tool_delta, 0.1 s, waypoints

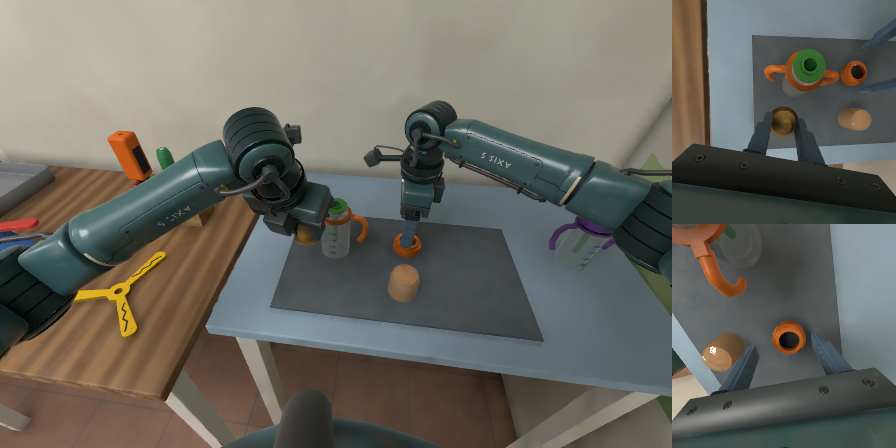R 139 407 446, -2 100 0, 19 0 98, 74. L -49 343 371, 15 91 38, 93 0 -36, 31. Base. Camera 472, 0 67 74, 100 0 0

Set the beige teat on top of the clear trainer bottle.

R495505509500498494500 L521503483500500499495 B500500500
